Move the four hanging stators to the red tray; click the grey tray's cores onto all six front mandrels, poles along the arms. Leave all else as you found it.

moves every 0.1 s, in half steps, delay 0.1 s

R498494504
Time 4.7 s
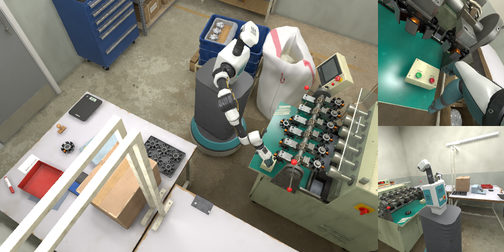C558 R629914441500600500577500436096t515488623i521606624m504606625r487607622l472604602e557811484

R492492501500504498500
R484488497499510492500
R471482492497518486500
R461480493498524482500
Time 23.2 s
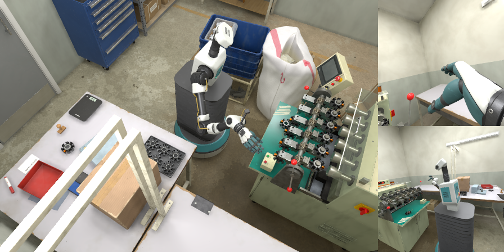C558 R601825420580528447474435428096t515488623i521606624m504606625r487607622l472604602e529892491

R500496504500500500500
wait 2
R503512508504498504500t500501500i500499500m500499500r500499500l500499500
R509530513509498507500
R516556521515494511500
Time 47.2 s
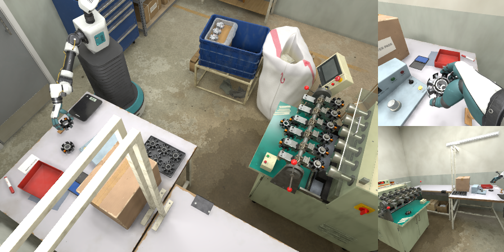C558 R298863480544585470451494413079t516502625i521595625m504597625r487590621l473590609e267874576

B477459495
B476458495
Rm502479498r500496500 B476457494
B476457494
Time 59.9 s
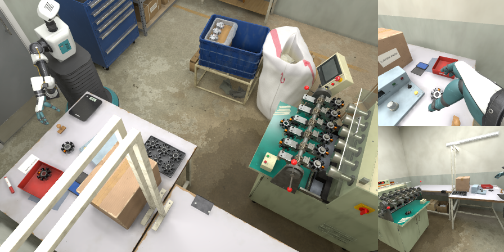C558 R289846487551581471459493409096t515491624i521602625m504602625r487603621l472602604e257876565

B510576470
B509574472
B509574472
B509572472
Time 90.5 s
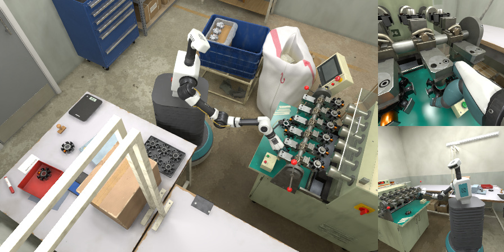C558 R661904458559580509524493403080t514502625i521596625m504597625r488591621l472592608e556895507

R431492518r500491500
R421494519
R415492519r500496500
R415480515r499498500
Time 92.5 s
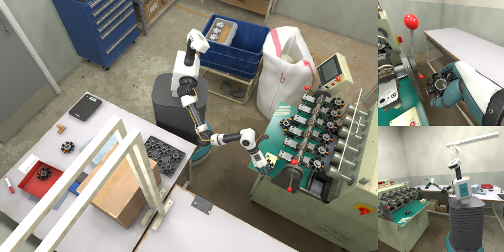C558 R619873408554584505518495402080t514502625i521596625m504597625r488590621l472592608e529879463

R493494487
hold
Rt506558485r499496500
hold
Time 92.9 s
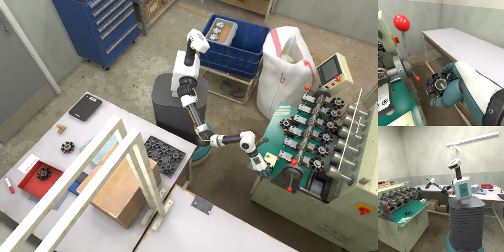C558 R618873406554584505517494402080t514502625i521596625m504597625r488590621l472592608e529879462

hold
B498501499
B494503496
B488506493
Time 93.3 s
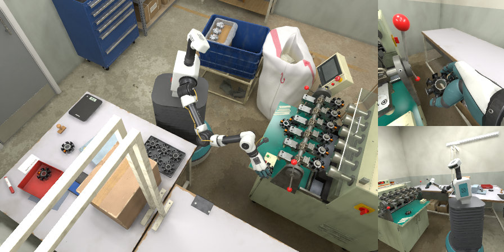C558 R617873406553584504517494402080t516502625i521596625m504597625r488590621l472592608e527879463

B483509490
R492490505 B478512487
B473515484
B468518481
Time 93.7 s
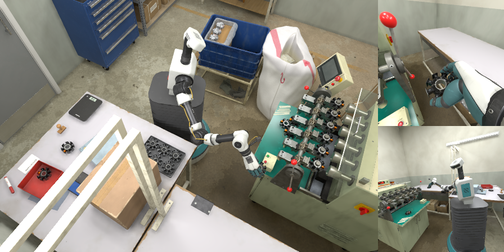C558 R603873408554584502513494401080t516502625i521596625m504597625r488590621l472592608e515879467

B464520478
B460523475
B455525473
Rt503558485m501480498 B452527470
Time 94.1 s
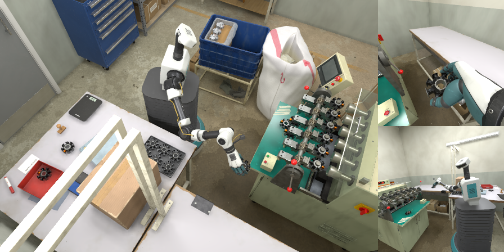C558 R576873412554584499506494400080t516502625i521596625m504597625r488590621l472592608e493879477

B448529468
B445531466
B442533465
B440535463
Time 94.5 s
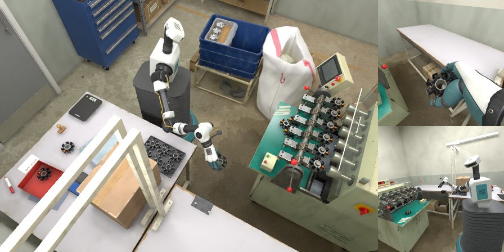C558 R540873420553584494497494400080t515502625i521596625m504597625r488590621l472592608e463879493

B438536462
B435537460
B434538459
B434538459
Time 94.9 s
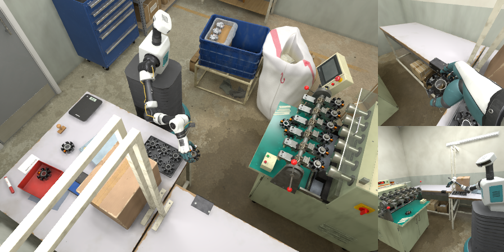C558 R498873435552584487486494401080t515502625i521596625m504597625r488590621l472592608e430879516

B433539459
B432540458
B432539459
B433538459
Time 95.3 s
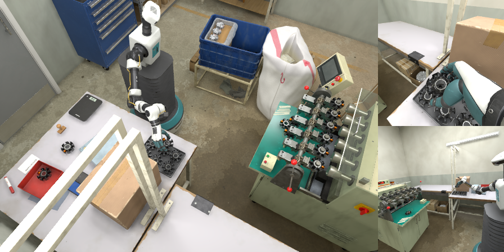C558 R456873455550584481474494404080t515502625i521596625m504597625r488590621l472592608e398879544

B434538460
B436538460
B437537461
B439535462
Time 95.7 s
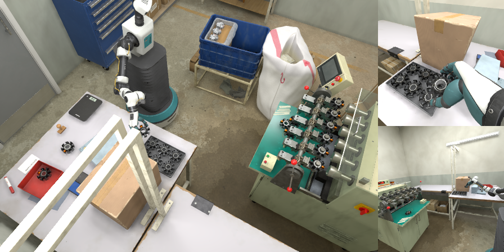C558 R418873480548584476463494407080t515502625i521596625m504597625r488590621l472592608e372879574

B440534463
B443533465
B446531467
B450528469
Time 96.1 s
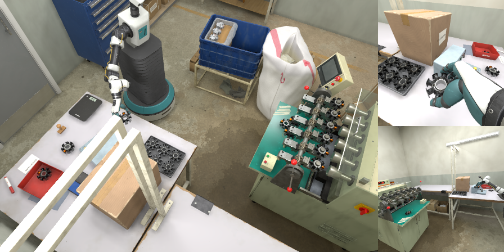C558 R387873505545584471454494412080t515502625i521596625m504597625r488590621l472592608e350879604

B454526472
B458524474
B461522476
B466519479
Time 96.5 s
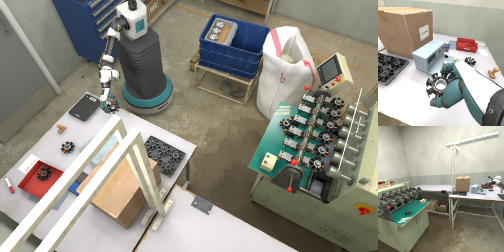C558 R366873525543584467447494415080t515502625i521596625m504597625r488590621l472592608e337879627

B470516482
B475513485
B480511488
B485508491
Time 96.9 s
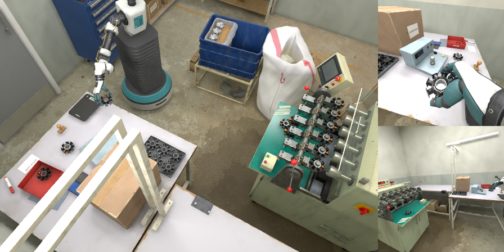C558 R354873539541584465443494418080t515502625i521596625m504597625r488590621l472592608e329879641

B490506494
hold
B499500500
B499496501
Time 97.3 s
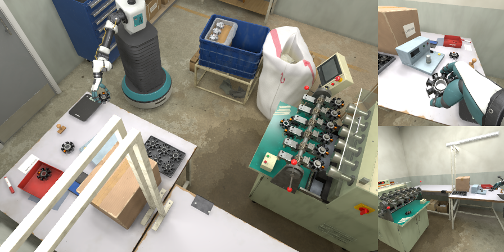C558 R351873542541584465442494419080t515502625i521596625m504597625r488590621l472592608e328879645

B499494501
B499491502
B498489503
B497486504
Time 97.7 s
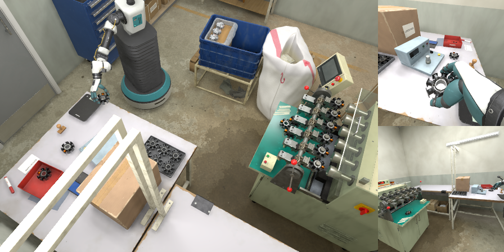C558 R349873540541584465443494418080t515502625i521596625m504597625r488590621l472592608e325879643

B497483504
B497480504
B496478505
Ri499462497m502480499 B495475506
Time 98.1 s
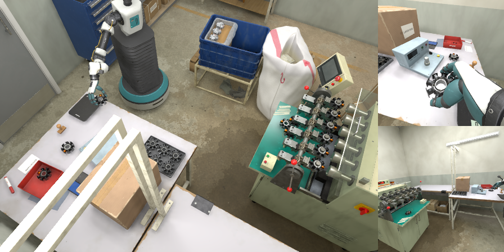C558 R345873536541584466444494418080t515502625i521596625m504597625r488590621l472592608e319879639

B495473506
B495470506
B495468507
B494466508
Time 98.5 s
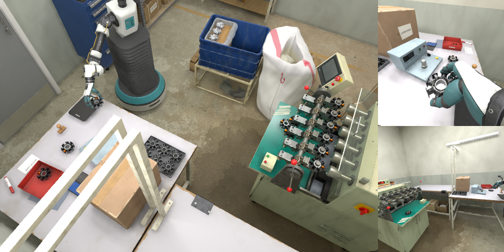C558 R338873530542584467445494416080t515502625i521596625m504597625r488590621l472592608e311879632

B494464509
B493462509
B493460509
B493458509
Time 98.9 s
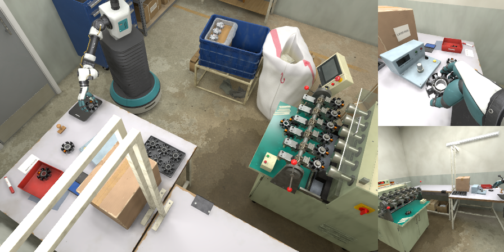C558 R330873521543584468447494415080t515502625i521596625m504597625r488590621l472592608e300879623

B493456510
B492455511
B492453511
B492451511
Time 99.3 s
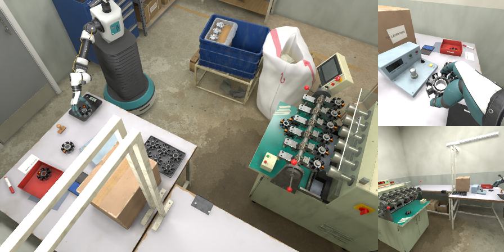C558 R320873511544584469450494414080t515502625i521596625m504597625r488590621l472592608e287879612

B491449511
B491449512
B491448512
B491447512
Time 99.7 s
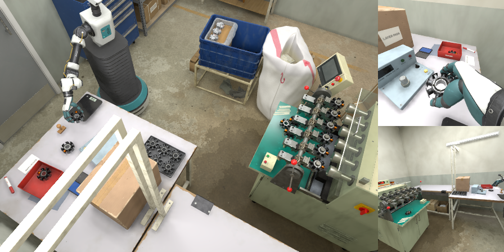C558 R309873499545584471453494412080t515502625i521596625m504597625r488590621l472592608e273879599

B491445513
B491445513
B491443513
B491445512
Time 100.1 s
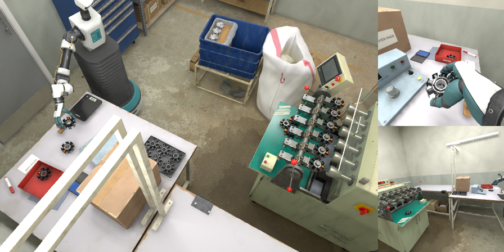C558 R298873485546584472456494410080t515502625i521596625m504597625r488590621l472592608e258879584

B490444513
B490444513
B490443513
B491444513
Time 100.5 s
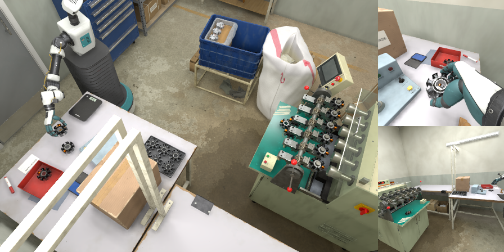C558 R287873472547584474460494409080t515502625i521596625m504597625r488590621l472592608e243879568

B491444513
B491444513
B490445512
B490445513
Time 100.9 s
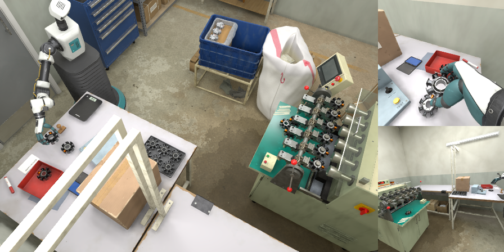C558 R277873457548584476463494407080t515502625i521596625m504597625r488590621l472592608e230879552

B491446512
B492447512
B492448512
B491449512
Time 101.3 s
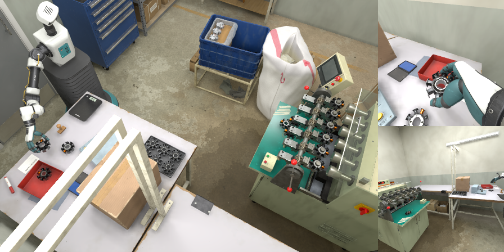C558 R268873443549584477466494406080t515502625i521596625m504597625r488590621l472592608e217879536

B491450512
B492452511
B492453511
B492455510
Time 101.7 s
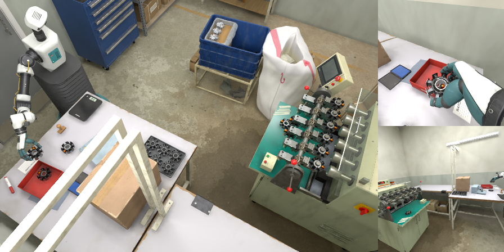C558 R259873430550584479469494405080t515502625i521596625m504597625r488590621l472592608e206879522

B492456510
B493459509
B493460509
B494462509
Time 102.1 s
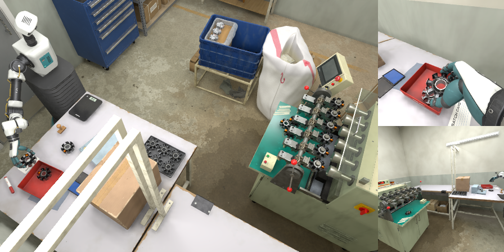C558 R253873419550584480472494404080t515502625i521596625m504597625r488590621l472592608e197879509

B494464508
B494467508
B495469507
B495472507
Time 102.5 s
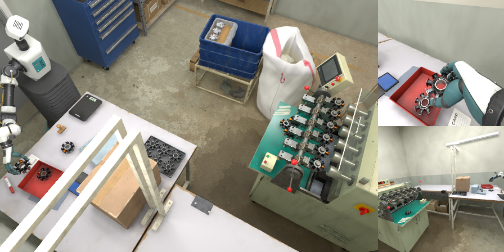C558 R248873409551584482474494404080t515502625i521596625m504597625r488590621l472592608e190879498

B496474506
B496477505
B496478505
B496481504
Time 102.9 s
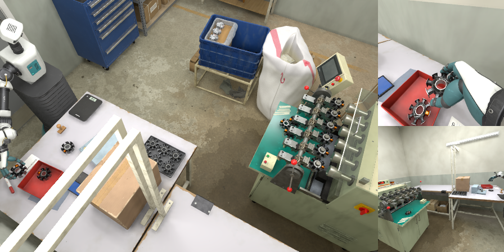C558 R244873402551584482476494403080t515502625i521596625m504597625r488590621l472592608e185879490

B497484504
B498487503
B498489503
B499492502
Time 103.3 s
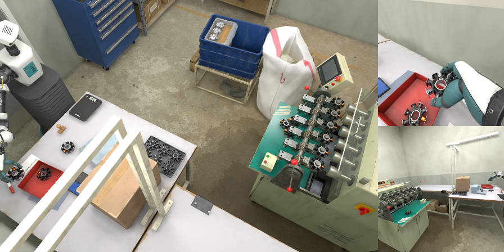C558 R242873398551584483477494403080t515502625i521596625m504597625r488590621l472592608e182879486

B499495501
hold
hold
hold
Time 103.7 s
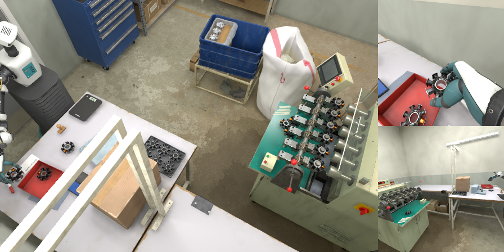C558 R242873397551584483477494403080t515502625i521596625m504597625r488590621l472592608e181879484

hold
hold
hold
hold
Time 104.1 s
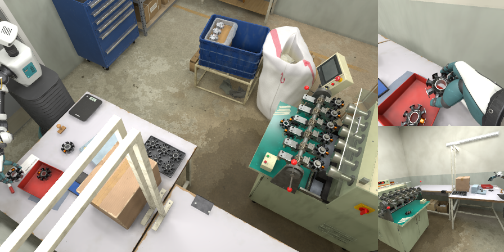C558 R242873397551584483477494403080t515502625i521596625m504597625r488590621l472592608e181879485

hold
R507500509500492500500
R515508517500482498500
R524516522500472498500
R528518524500466498500
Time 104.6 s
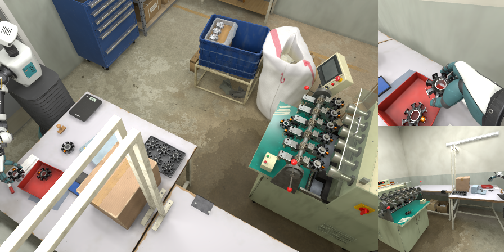C558 R244875399553584487485495401080t515502625i521596625m504597625r488590621l472592608e178879485

R532520525500464498500
R532520527500464496500i499461497m501480499r500495500
R534520527500464496500
R532518525500464496500
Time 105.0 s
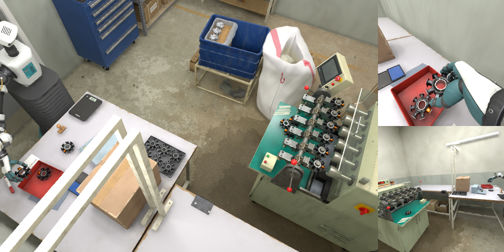C558 R251880404556583501509495401080t515502625i521596625m504597625r488590621l472592608e175880485

R532520527500464498500
R532522527500464498500
R534520527500464496500
R534520525500466496500
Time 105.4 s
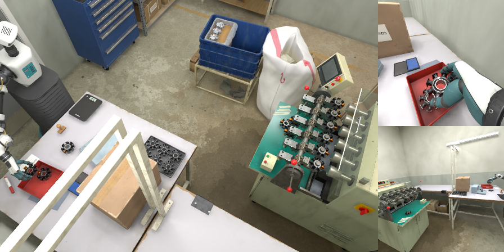C558 R257885410555582515533495406080t515502625i521596625m504597625r488590621l472592608e177880485

R528516522500470498500
R520510518500478498500t505557486r500496500
R511502511500486500500
hold
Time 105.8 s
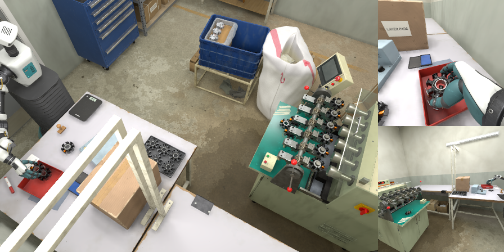C558 R263889414553581525550494414080t515502625i521596625m504597625r488590621l472592608e181880485

R498494504500500500500
hold
hold
hold
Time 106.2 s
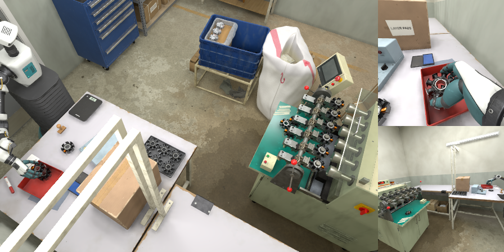C558 R263889414552581526551494414080t515502625i521596625m504597625r488590621l472592608e181880485

hold
R500510502
R500526502
R500546502
R500550502
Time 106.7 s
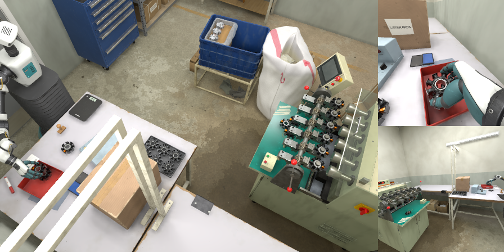C558 R263893414552581526551494414080t515502625i521596625m504597625r488590621l472592608e181882486

R500544504
R498532504
R498520504
R498512502
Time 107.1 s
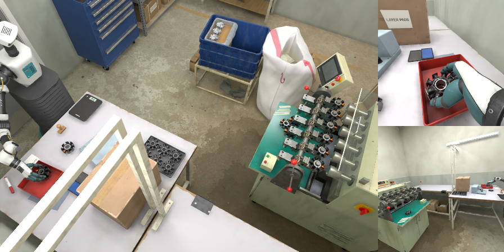C558 R263903414552581526551494414080t515502625i521596625m504597625r488590621l472592608e181884488

hold
R498498502
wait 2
R500498504t501531498i499480501m500490500r500498500
Rt499500500i500499500m500499500r500501500
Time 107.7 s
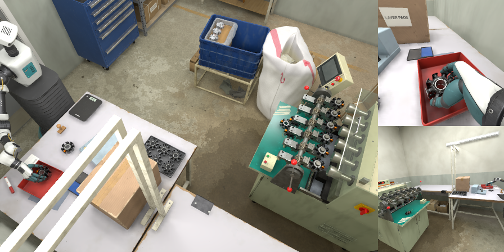C558 R263904413552581526551494414080t516502625i521596625m504597625r488590621l472592608e181885488

Rt500498500i500502500m500502500r500502500l500502499
Rt500497500i500504500m500504500r500505500l500504498
Rt500492499i500503501m500508500r500511500l500508496
Rt500491499i500506500l499510496
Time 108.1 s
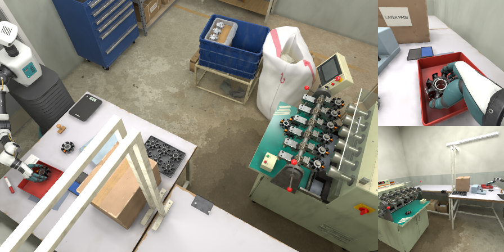C558 R263904414552581526551494414090t516496624i521601625m504602625r488596622l473593608e181885488

Rt500495500i500502500m500501500r499507500l500507497
Rl500505498
Ri500499500
hold
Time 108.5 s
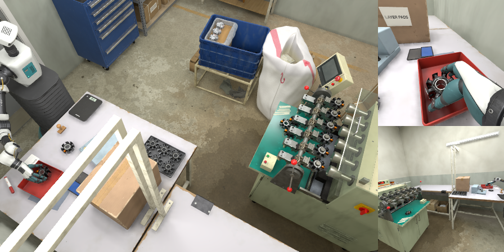C558 R263904414552581526551494414096t516491624i521602625m504603625r488603622l473600604e181885488

R498486504
R498470504
R498448502
R498428502
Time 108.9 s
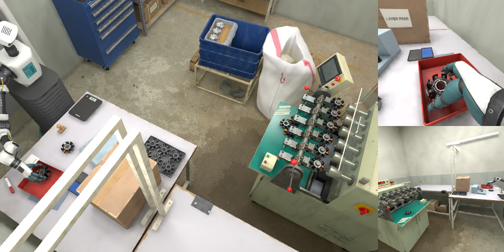C558 R263900414552581526551494414096t516491624i521602625m504603625r488603622l473600605e181883487

R501412506500502500500
R503400514500506498500
R504394520500510498500
R504390524500512500500
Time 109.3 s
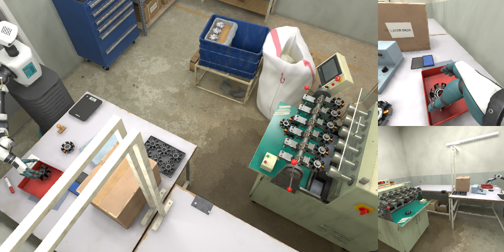C558 R264882415554581524548494412096t516491624i521602625m504603625r488603622l473600605e182879485

R504390526500514500500
R506392528500514500500
R504392528498514500500
R505388530498514500500
